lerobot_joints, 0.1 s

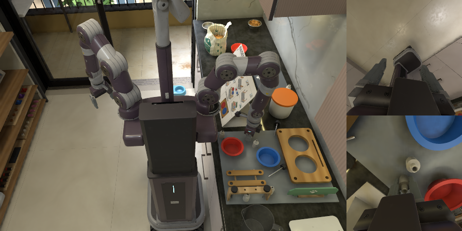R joints 100 24 45 116 0 -6 20, 20 -421 34, 0 0 -100, -87 49 0, 27. L joints 45 16 20 133 0 11 -5, 238 369 143, 0 0 -100, 64 -77 0, 94. Torso joints 790. Base. Camera -827 -27 1260, 64 1 -77, -4 -100 -4
{"right_j1.pos": 99.9, "right_j2.pos": 24.4, "right_j3.pos": 45.3, "right_j4.pos": 115.9, "right_j5.pos": -0.1, "right_j6.pos": -5.9, "right_j7.pos": 19.8, "right_grip.pos": 29, "left_j1.pos": 45.2, "left_j2.pos": 15.9, "left_j3.pos": 19.5, "left_j4.pos": 132.8, "left_j5.pos": -0.2, "left_j6.pos": 11.4, "left_j7.pos": -5.4, "left_grip.pos": 100, "t1.pos": 789.7, "forward.pos": 0.0, "left.pos": 0.0, "turn_left.pos": 0.0}

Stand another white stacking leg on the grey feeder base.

{"right_j1.pos": 99.9, "right_j2.pos": 22.2, "right_j3.pos": 44.4, "right_j4.pos": 117.6, "right_j5.pos": -0.1, "right_j6.pos": -4.4, "right_j7.pos": 19.8, "right_grip.pos": 0, "left_j1.pos": 45.3, "left_j2.pos": 16.0, "left_j3.pos": 19.5, "left_j4.pos": 132.8, "left_j5.pos": -0.1, "left_j6.pos": 11.4, "left_j7.pos": -5.5, "left_grip.pos": 100, "t1.pos": 789.8, "forward.pos": 0.0, "left.pos": 0.0, "turn_left.pos": 0.0}
